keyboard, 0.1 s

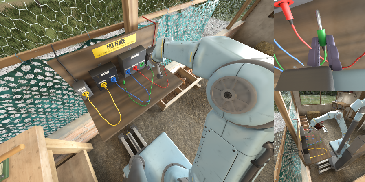R 77 412 443, -23 91 35, 83 0 55, 12. Camera 507, 0 84 54, 100 0 0

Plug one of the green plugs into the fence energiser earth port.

> a3 f7 w5 q1 x12
